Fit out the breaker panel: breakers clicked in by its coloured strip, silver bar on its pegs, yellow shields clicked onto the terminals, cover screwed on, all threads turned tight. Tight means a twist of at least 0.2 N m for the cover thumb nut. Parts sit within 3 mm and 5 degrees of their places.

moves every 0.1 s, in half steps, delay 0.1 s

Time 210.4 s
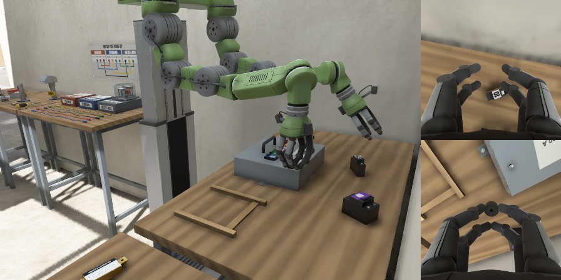C519 R559592460500600500585500552020t519484647i518520647m482507643r482493643e500535510 L639584506556579474457500410036t519526647i518474647m482473646r482526647e554538581

R498488524500434500500
R498488524500436500500
R499488526500436500500e502514508 Le503496498
R499490526501434502500
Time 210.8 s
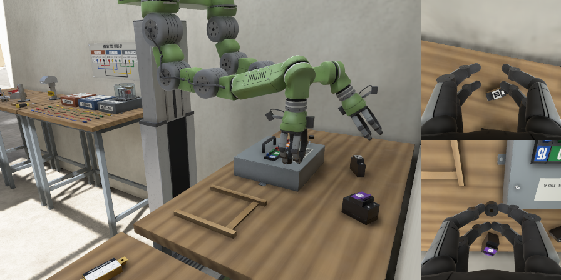C519 R560589465500600499550500586020t519484647i518520647m482507643r482493643e499537513 L639584506556579474457500410036t519526647i518474647m482473646r482526647e554538581

R499492526501434502500
R499492526500434500500
R499494526500434500500
R499494526500434500500
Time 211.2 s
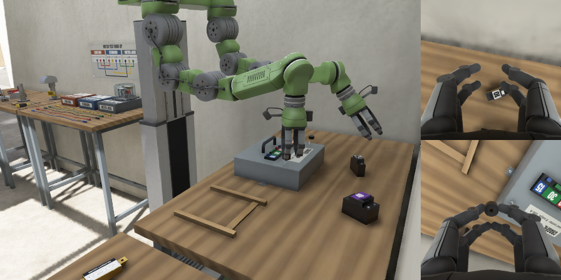C519 R560588470500600500502500600020t519484647i518520647m482507643r482493643e499540516 L639584506556579474457500410036t519526647i518474647m482473646r482526647e554538581

R498496529500434500500
R498498529501436502500
R498496529501436502500
R499498531500434500500
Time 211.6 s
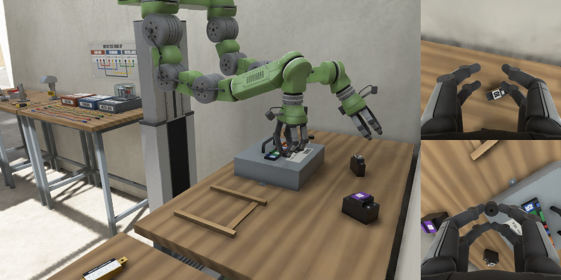C519 R560587476500600500454500589020t519484647i518520647m482507643r482493643e498543518 L639584506556579474457500410036t519526647i518474647m482473646r482526647e554538581

R501500532502434499500
R498502532500436500500
R498506532500438500500
R499508531500442500500
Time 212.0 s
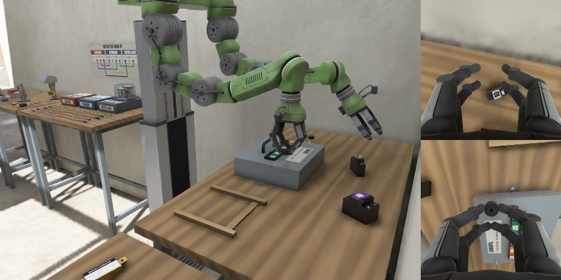C519 R560588483500600500417500556020t519484647i518520647m482507643r482493643e497546522 L639584506556579474457500410036t519526647i518474647m482473646r482526647e554538581

R499512526501448502500
R499516517500458500500
R499524510500476500500
R498528504
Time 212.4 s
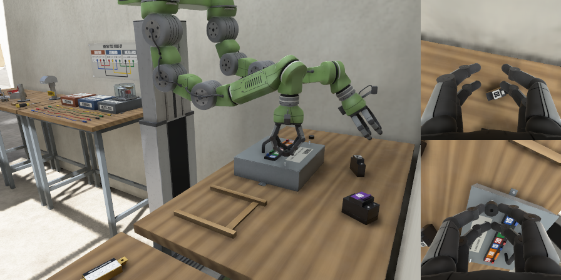C519 R560591487500600500403500523020t519484647i518520647m482507643r482493643e496550524 L639584506556579474457500410036t519526647i518474647m482473646r482526647e554538581

R498516501
R498504501
hold
hold
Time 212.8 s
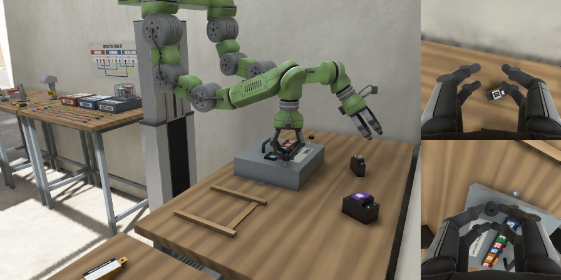C519 R560594487500600500403500522020t519484647i518520647m482507643r482493643e496552525 L639584506556579474457500410036t519526647i518474647m482473646r482526647e554538581

R495500503
R492504502
R494504501
R497502502
R498506501
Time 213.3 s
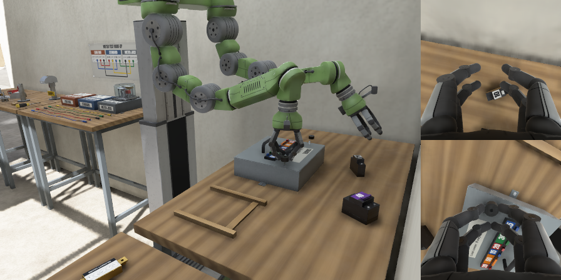C519 R559595487500600500403500522020t519484647i518520647m482507643r482493643e495553525 L639584506556579474457500410036t519526647i518474647m482473646r482526647e554538581

R498512501
R498514501
R499516503
hold
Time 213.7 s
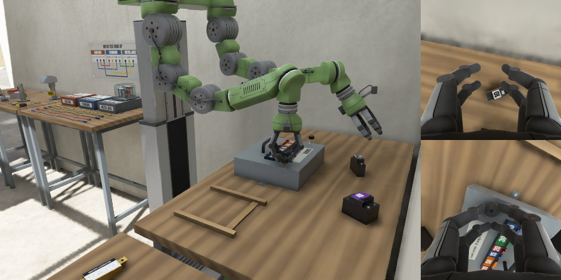C519 R559597487500600500403500522019t519484646i518520647m482507643r482493643e495554525 L639584506556579474457500410036t519526647i518474647m482473646r482526647e554538581

hold
hold
R497504502
R498496504t500508498
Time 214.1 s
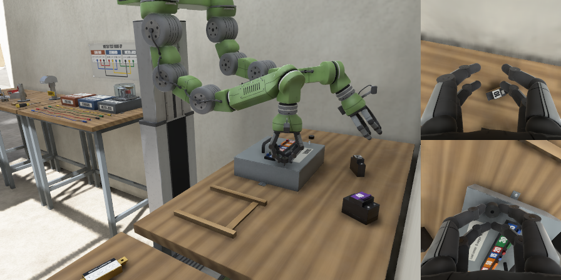C519 R560597487500600499403500522019t519485646i518520647m482507643r482493643e495554525 L639584506556579474457500410036t519526647i518474647m482473646r482526647e554538581

R498490504
R498484504i500483494
R497486502t500507498i500488496m500502501r500498501
Rt500505499i500492498m500505502r500495502
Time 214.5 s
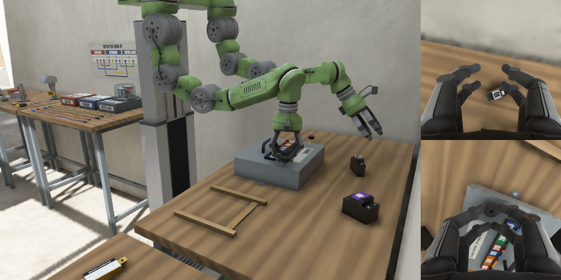C519 R560596487500600500403500522019t519484647i518519647m482507643r482493643e495553525 L640584506556579474457500410036t519526647i518474647m482473646r482526647e554538581

Ri500493498r500495502
Rt500506498
hold
hold
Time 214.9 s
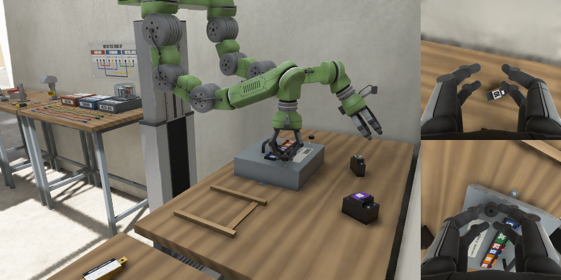C519 R559595487500600500403500522020t519483648i518519647m482511645r482489645e495552525 L639584506556579474457500410036t519526647i518474647m482473646r482526647e554538581

R500498500
R499498498
R497500499
R498504501
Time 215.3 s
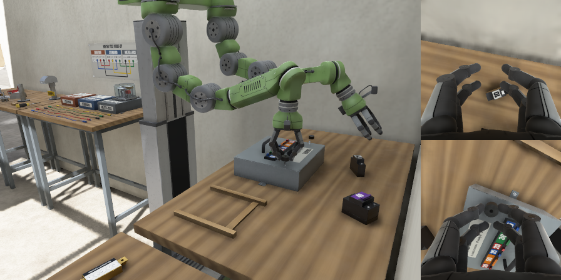C519 R559595487500600500403500522020t519483647i518520647m482512645r482488645e495552525 L639584506556579474457500410036t519526647i518474647m482473646r482526647e554538581

R499508503
R499512503
R498514501
R497512502
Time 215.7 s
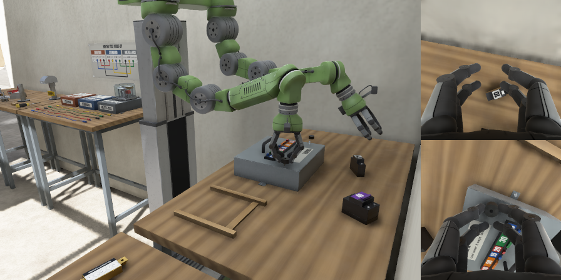C519 R560597487500600500403500522020t519483647i518520647m482512645r482488645e495553525 L639584506556579474457500410036t519526647i518474647m482473646r482526647e554538581

R497506502
hold
hold
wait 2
L493500523501500502500t500503500i500497500m500498500r500503500
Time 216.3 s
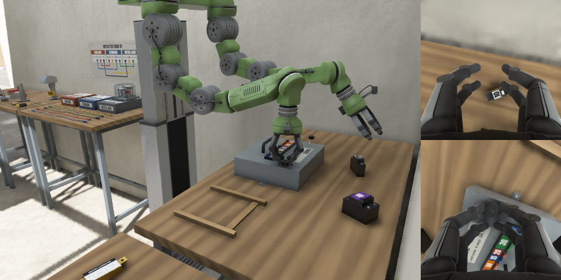C519 R559599487500600500403500522020t519483647i518520647m482512645r482488645e494554525 L639584506556579474457500410036t519526647i518474647m482473646r482526647e554538581

L486504548501500506500t500509500i500491500m500492500r500509500
R498498504 L481508570503498510500t500514500i500486500m500487500r500514500
L478506585504498511500t500514500i500485500m500485500r500514500
L474504597505498513500r500510500
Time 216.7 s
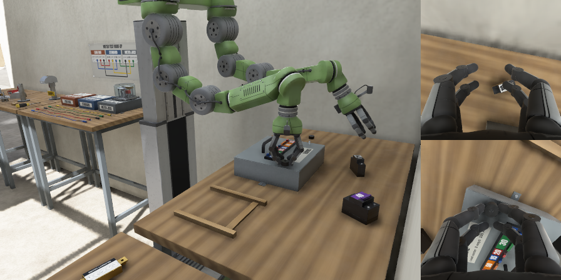C519 R559599487500600500403500522020t519483647i518520647m482512645r482488645e494554525 L637585515553581475458499409052t519534647i518467647m482467646r482534647e551542587

Rt499507497i501490496m500498499r500502499 L473502604506496518500
Rt499508497i501489496m500497499r500503499 L472500610508496521500m500498500
Rt499509496i501487495m500496498r500504498 L472500610508496521500
Rt500510496i501487495m500495498r500505498 L472500610508496521500
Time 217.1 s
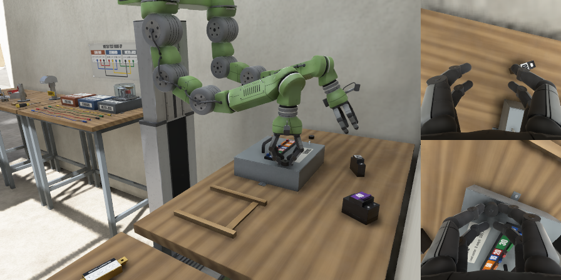C519 R559599487500600500403500522020t519483647i518519647m482510644r482490644e494554525 L631586536543588479460498409071t519543647i518457647m482457646r482543647e546545599

Rt500511496i501485495m500495498r500505498 L473500611511494522500
Rm500497499r500503499 L472500610512494523500
L472502610510496524500
Re503496498 L472506610509496523500e493498532
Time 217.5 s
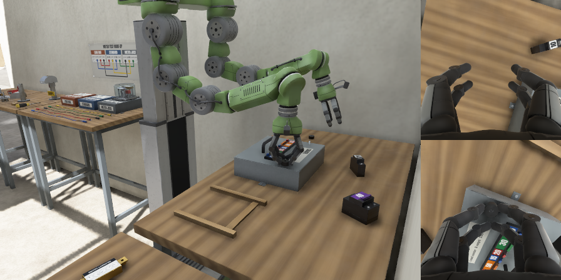C519 R559599487500600500403500522019t519484647i518519647m482507643r482493643e494554525 L625586560529595486463498407071t519543647i518457647m482457646r482543647e543545609

L472510610511494522500
L471518608511496522500
L473524607509496520500
L475538599510496517500
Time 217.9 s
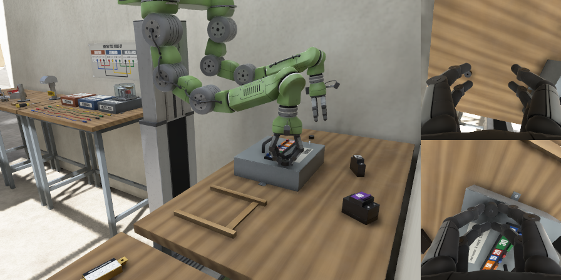C519 R559599487500600500403500522019t519483647i518519647m482507643r482493643e494554525 L619589583514599493466498406071t519543647i518457647m482457646r482543647e540544617

L478550588509496515500
R499498503 L483560561505496513500
L489562537506498510500
L494556517
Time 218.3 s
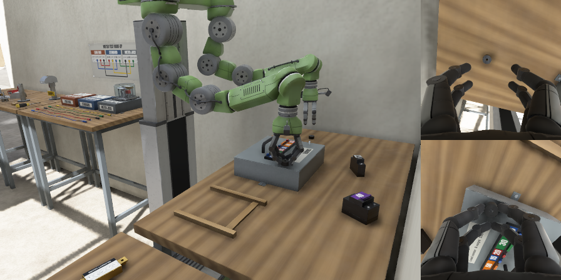C519 R559599487500600500403500522019t519483647i518519647m482507643r482493643e495554525 L614599601503600498469499405071t519543647i518456647m482457646r482543647e537546621

L497544507
L498522501
L498506501500500500500
hold
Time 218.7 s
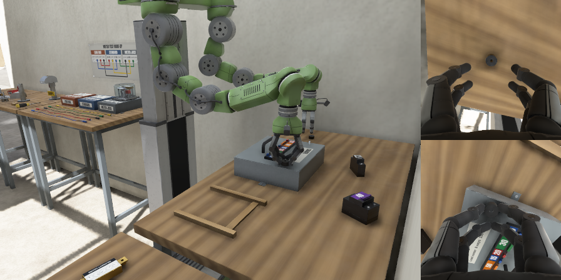C519 R559599487500600500403500522019t519484647i518519647m482507643r482493643e495554525 L613609604500600500469500405071t519543647i518456647m482457646r482543647e538549622

hold
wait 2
L497498499
L496496498
hold
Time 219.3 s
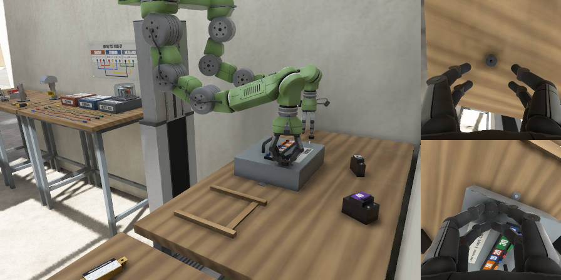C519 R559599487500600500403500522019t519484647i518519647m482507643r482493643e495554525 L613609603500600500469500405071t519543647i518456647m482457646r482543647e538549622

hold
hold
L501516502t500494500i500505500m500506500r500494500
L503532501t500489500i500511500m500511500r500489500
L503534501500498500500t500488500i500512500m500512500r500488500
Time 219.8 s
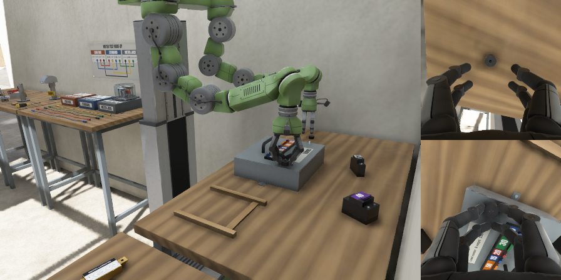C519 R559599487500600500403500522019t519484647i518519647m482507643r482493643e495554525 L613610603500600500469500405069t519542647i518457647m482457646r482542647e538550621

L501530502t500488500i500512500m500512500r500488500
L497522502500500500500t500488500i500512500m500512500r500488500
L497514502t500488500i500513500m500512500r500488500
L498506501t500488500i500513500m500512500r500488500
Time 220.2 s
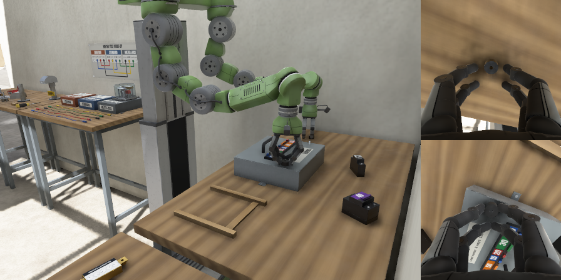C519 R559599487500600500403500522019t519484647i518519647m482507643r482493643e495554525 L614617603500600500470500405040t519527647i518471647m482472647r482528647e539552621

Lt500499499i500503499m500502499r500498499
Lt500495498i500507497m500507498r500493498
Lt500492497i500512495m500510496r500490496
Lt500490497i500514495m500512496r500487496
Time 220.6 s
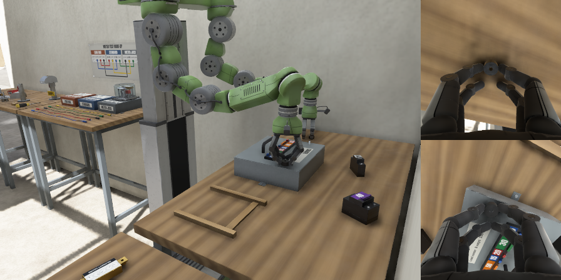C519 R559599487500600500403500522019t519484647i518519647m482507643r482493643e495554525 L614618603500600500470500405023t519519646i518480646m482481646r482519646e539552621

Li500513496
Lt500491497i500513496
Lm500502500
L498492501
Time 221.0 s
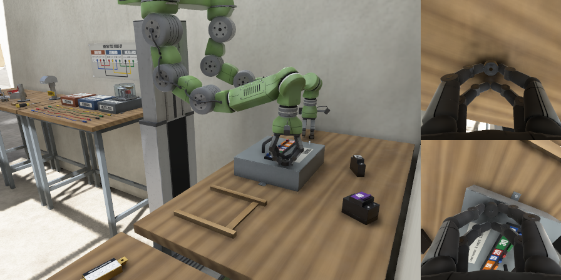C519 R559599487500600500403500522019t519484647i518519647m482507643r482493643e495554525 L614618603500600500470500405020t519518646i518481646m482492642r482507642e539552621

L498484501
Re502498499 L498474501e502500499
L498468501
L498462501
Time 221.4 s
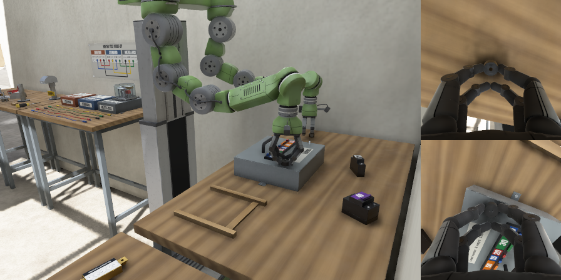C519 R559599487500600500403500522019t519484647i518519647m482507643r482493643e494554525 L614615603500600500470500405020t519517646i518481646m482492643r482507642e539552621

L498462501
L498474501
hold
hold
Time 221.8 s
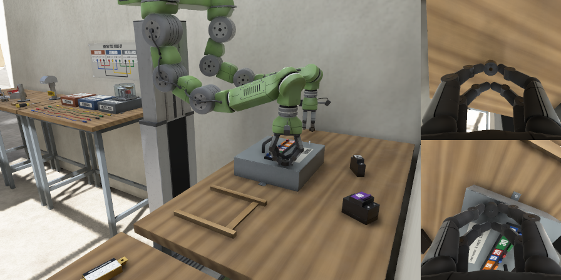C519 R559599487500600500403500522019t519484647i518519647m482507643r482493643e494554525 L614608603500600500470500405020t519517646i518481646m482492643r482507642e539549621

hold
L495474496
L491450485500502500500
L485440463500504500500
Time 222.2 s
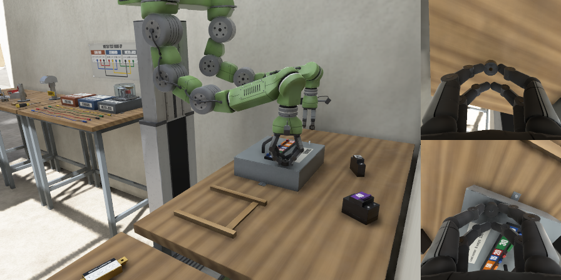C519 R559599487499600500403500522019t519484647i518519647m482507643r482493643e494554525 L614604602500600500470500405020t519517646i518481646m482492643r482507642e539549621

L476440440500506500500
L468448419500506500500
L465460409500506500500
L463470403498506501500
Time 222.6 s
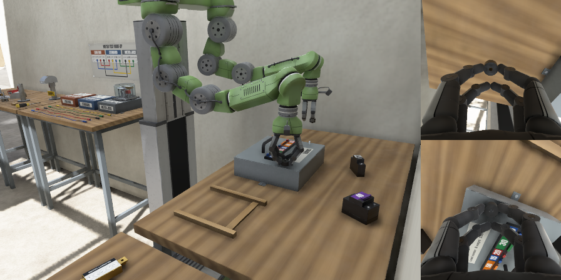C519 R559599487500600500403500522019t519484647i518519647m482507643r482493643e495554525 L608593588501600501466501406020t519517646i518481646m482492643r482507642e538542618

L462476401498508501500
L462482401498508501500
L462488401498508501500
L461494400498508501500
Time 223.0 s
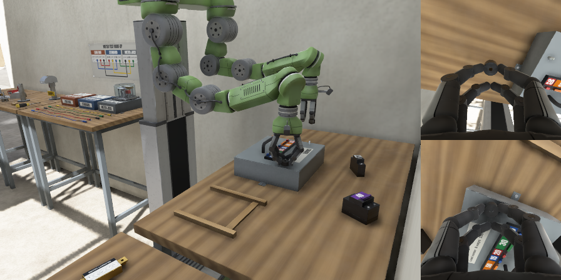C519 R559599487500600500403500522019t519484647i518519647m482507643r482493643e495554525 L600588566500600500460501408020t519517646i518481646m482492643r482507642e538538611

L462496401498506501500
L466500407498506501500
L468506414
L473514430497504499500
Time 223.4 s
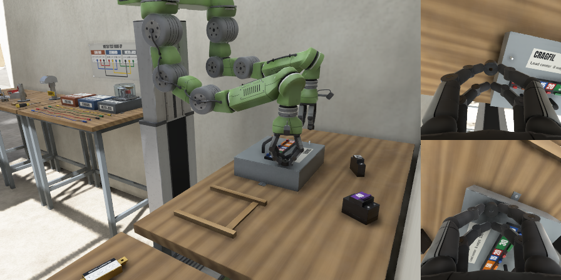C519 R559599487500600500403500522019t519484647i518519647m482507643r482493643e494554525 L593588544499600501456501410020t519517646i518481646m482492643r482507642e540535601

Rt500509497i500487496m500499500r500501500 L479520449
Rt500506498i500492497m500504501r500496501 L488526477
Ri500493498m500505502r500495502 L497528495
Rt500506498 L499518503
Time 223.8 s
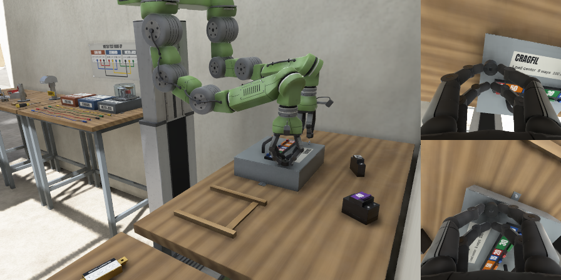C519 R559599487500600500403500522020t519483647i518519647m482508643r482491643e494554525 L589593534500600500454500411020t519517646i518481646m482492643r482507642e541535594

hold
Ri500491497m500499500r500501500
Rt499507497i500489496m500498499r500502499
Rt499509497i500487495m500496498r500504498
Rt500510496i500486495m500495498r500505498 L498498504
Rt500511496i500485495m500495498r500505498 L499498505
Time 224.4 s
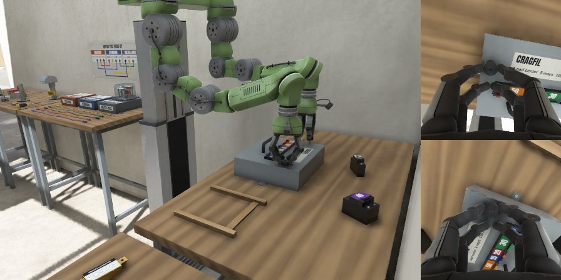C519 R559599487500600500403500522020t518483647i518519647m482510644r482490644e494554525 L589595534500600500455500411020t519517646i518481646m482492643r482507642e540536595

L499500505
Rt500510497i500487496m500499500r500501500 L499504505
Rt500511496i500485494m500498499r500502499 L499508503
L499512503
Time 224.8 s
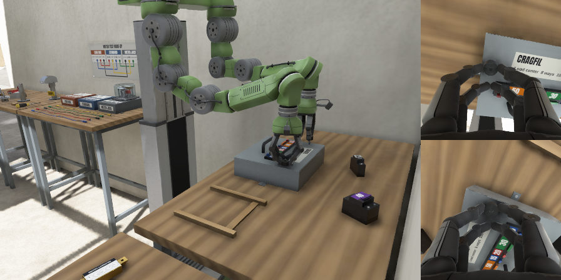C519 R559599487500600500403500522019t519484647i518519647m482507643r482493643e494554525 L589595535500600500454500411020t519517646i518481646m482492643r482507642e540536595

L499514503
Ri500485495 L498512504
L498508504
hold
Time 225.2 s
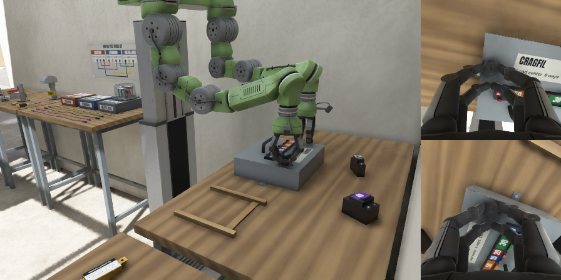C519 R559599487500600500403500522019t519484647i518519647m482507643r482493643e494554525 L589598535500600500454500411020t519518646i518481646m482492643r482507642e540538595

hold
Rt500509497i500487496m500500501r500501500
R499498503500508500500t500505498i500493497m500505502r500495502 L499498503500508500500
R504500500500546500500i500493498 L503498510502550499500
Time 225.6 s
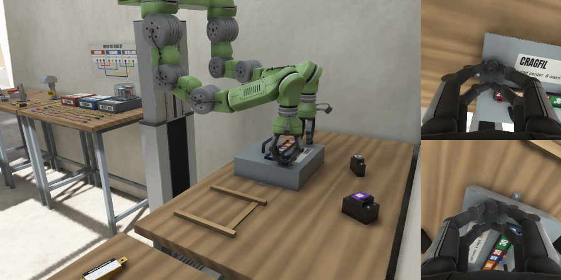C519 R559599486500600500403500522019t519484647i518519647m482507643r482493643e494554525 L589599535500600500454500411020t519518646i518482646m482492643r482507642e540538595

R509500495500588500500 L508500514500592500500
R509500492500606500500i500491497m500501500r500499500 L513500513500612500500
R507500491500610500500t500506498i500489497m500499500r500501500 L516500511500616500500
R505500488499612498500t500507498i500488496m500497499r500503499 L517500506500616500500
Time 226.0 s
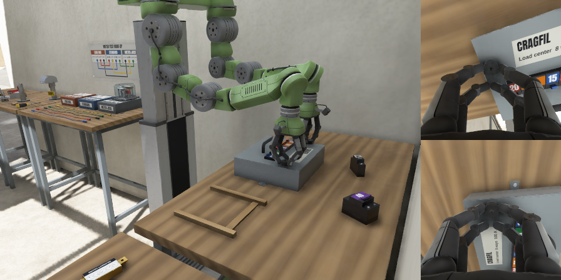C519 R561599485500600500428500570020t519484647i518520647m482511645r482489645e496551524 L591599537500600500413500451020t519518646i518482646m482492643r482507642e541540596

R502500485499612498500t500508497i500487495m500496498r500504498 L518498503500616500500
R498498485500610500500t500509497i500485495m500496498r500504498 L518500499499614498500
R496498486500610500500i500484494m500496498r500504498 L516500495499614498500
R492500486500610500500t500509497 L514498492500616500500
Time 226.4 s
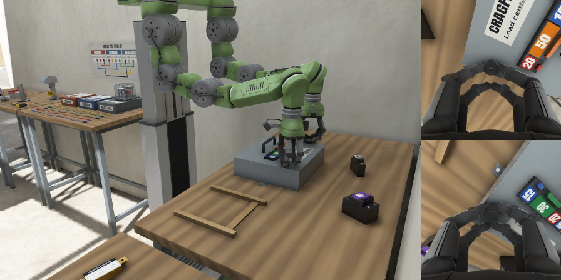C519 R562599482500600500505500600019t519485647i518520647m482508643r482492643e496547522 L595599537500600500406500535020t519518646i518482646m482492643r482507642e544543594

R490498487500610500500 L512498488502616499500
R487498489500610500500 L508498486500616500500
R483498491500610500500 L504498484500616500500
R483498494500610500500 L501498483499616498500
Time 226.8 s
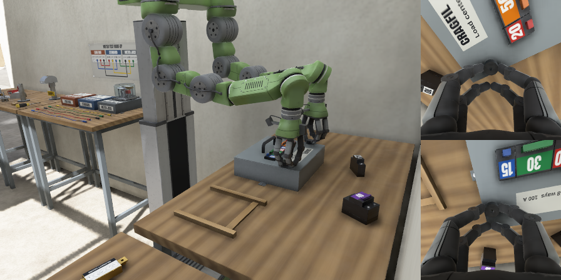C519 R560599480500600501577500563019t519485647i518520647m482507643r482493643e495543522 L598599534500600500467500594020t519518646i518481646m482492643r482507642e546544591

R482498497500612500500 L497498483499616498500
R482498501498612501500 L491498485500616500500
R483498503498610501500 L489498486500616500500
R482498506500610500500 L486498488500616500500
